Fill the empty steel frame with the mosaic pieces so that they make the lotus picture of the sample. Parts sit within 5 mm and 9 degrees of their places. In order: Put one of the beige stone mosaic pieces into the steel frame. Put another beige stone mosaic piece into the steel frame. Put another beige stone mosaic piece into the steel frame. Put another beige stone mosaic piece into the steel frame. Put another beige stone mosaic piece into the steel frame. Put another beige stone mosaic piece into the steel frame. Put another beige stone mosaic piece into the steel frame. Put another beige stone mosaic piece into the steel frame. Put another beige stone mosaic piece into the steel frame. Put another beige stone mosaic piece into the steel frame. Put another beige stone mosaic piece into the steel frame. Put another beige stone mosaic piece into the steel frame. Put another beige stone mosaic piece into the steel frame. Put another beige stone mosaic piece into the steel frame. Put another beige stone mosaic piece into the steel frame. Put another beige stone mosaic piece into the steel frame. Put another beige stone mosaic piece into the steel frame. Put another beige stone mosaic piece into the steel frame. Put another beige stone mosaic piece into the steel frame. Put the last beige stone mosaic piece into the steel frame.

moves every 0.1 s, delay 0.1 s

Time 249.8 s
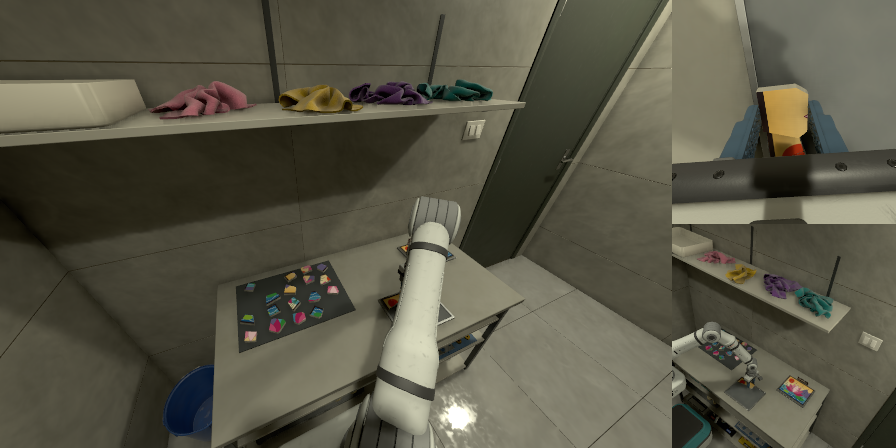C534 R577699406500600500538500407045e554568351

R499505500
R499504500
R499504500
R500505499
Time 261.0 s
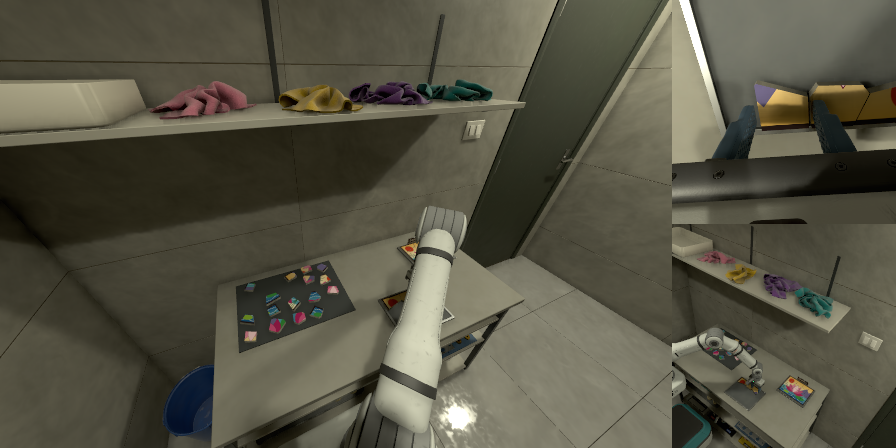C534 R588701411500600500408500461054e560575353

R476483504500499500500
R459485507500497500500
R445491509500496500507
R438496510500496500500
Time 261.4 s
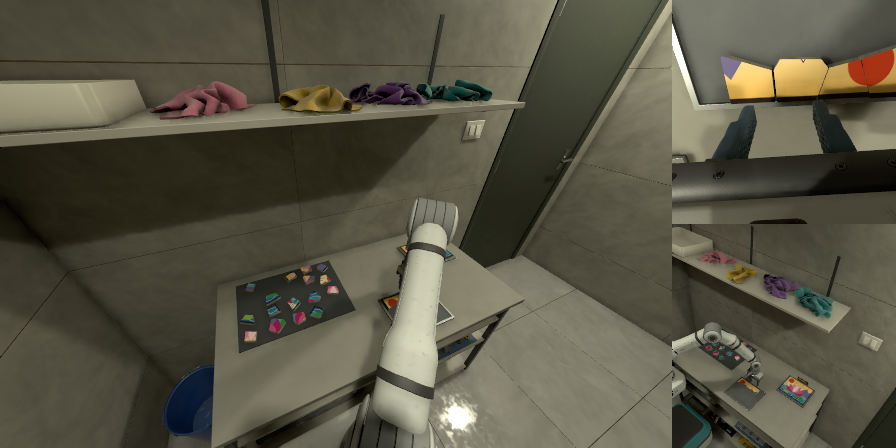C534 R575695413500600500409500459054e554569353

R437498510500496500500
R437500510500496500500
R436500511500496500500
R436500511500496501500
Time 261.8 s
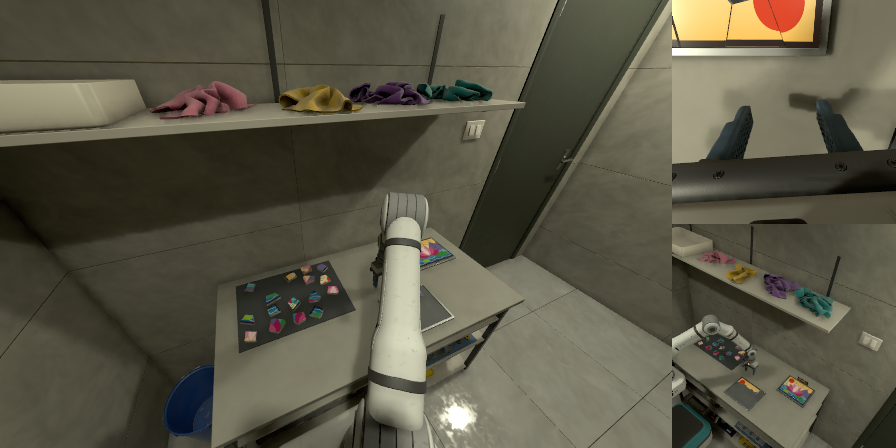C534 R548695418501600500411501454061e539566355

R436500511500496501500
R437500510500496501500
R437500510500496500500
R437500511500496500500
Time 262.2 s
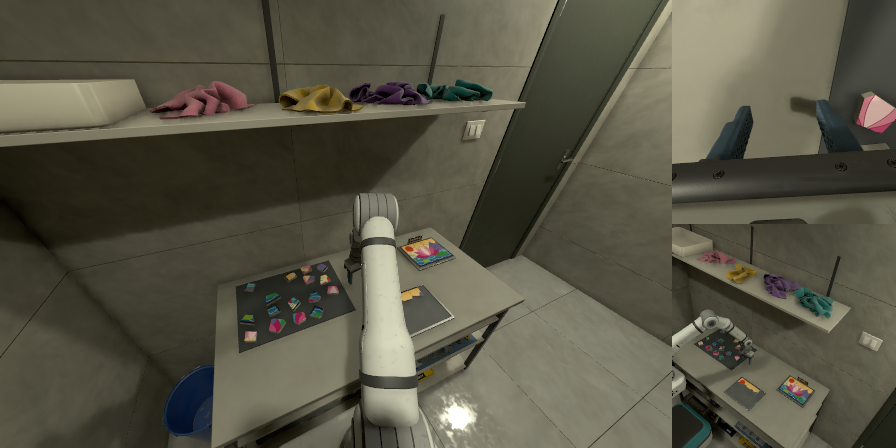C534 R521695422501600500414501448061e523568358

R436500511500496501500
R436499510500496501500
R437499510500496501500
R437499511500496501500
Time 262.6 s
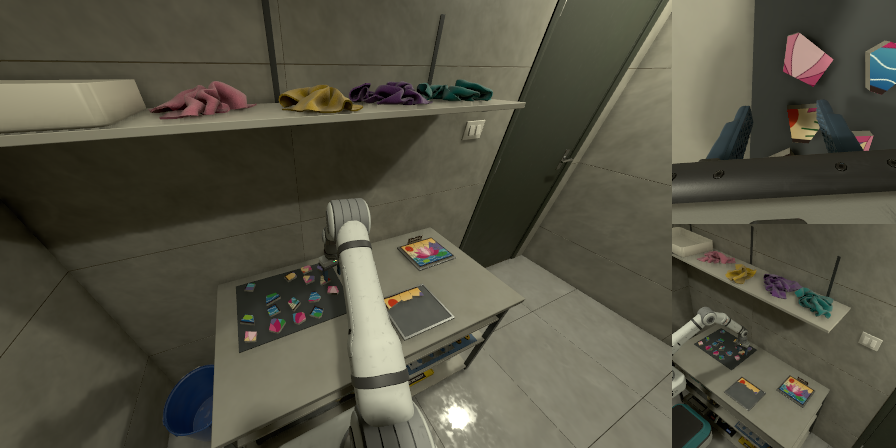C534 R494695427501600500418500443061e508572359

R437500511500496500500
R437500510501496500500
R437500510501496501500
R442500510500496501500
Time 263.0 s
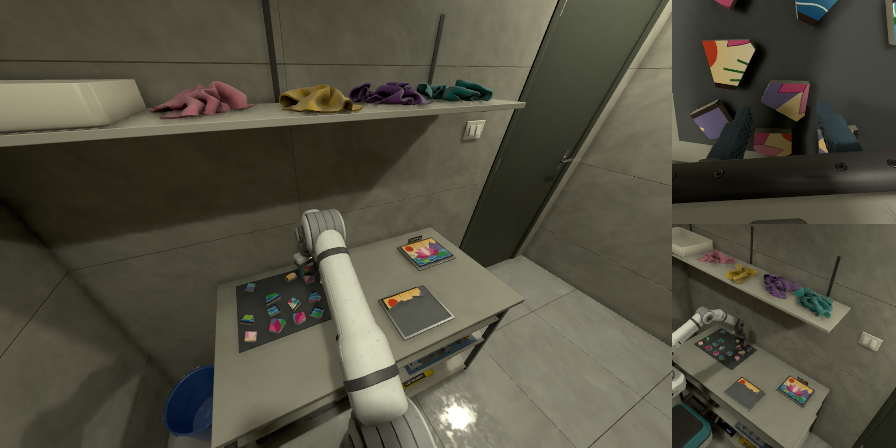C534 R467695432501600500421501439061e493580360

R449501508500497500500
R465501505500498500500
R481500503
R493499502
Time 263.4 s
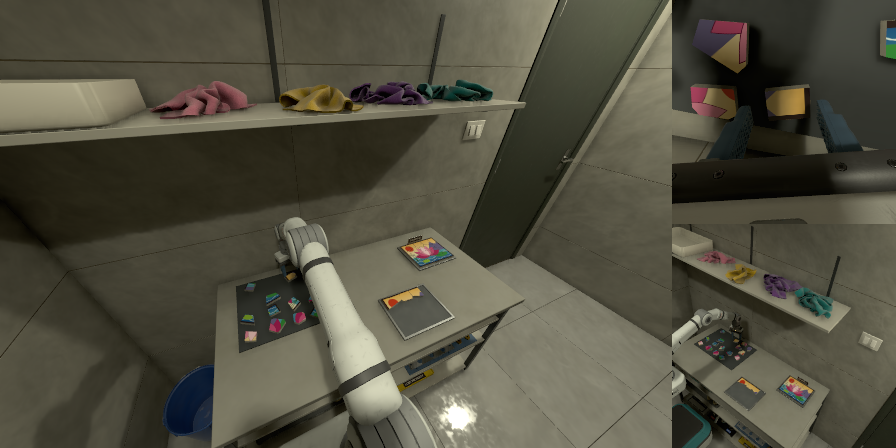C534 R449695435501600500424501435061e482591360

hold
hold
hold
hold
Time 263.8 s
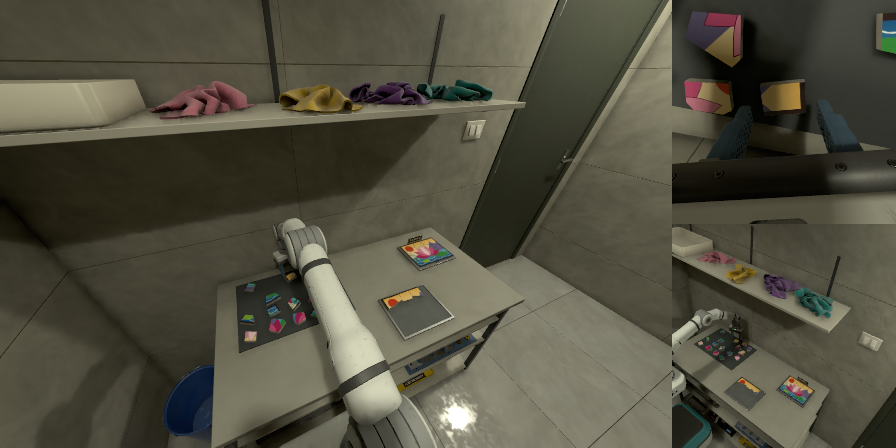C534 R447695435500600500424500435061e481593360

hold
R500504500
R500509500
R500514501
